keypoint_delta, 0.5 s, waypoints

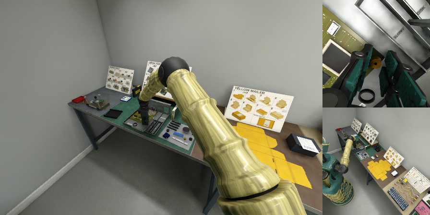R -134 684 762, -1 100 0, -5 -1 -100, 24. Base. Head -10 35. Camera 728, 0 57 82, 100 0 0

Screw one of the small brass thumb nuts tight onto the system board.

R500499500476501493527501507 B500500500 E501500
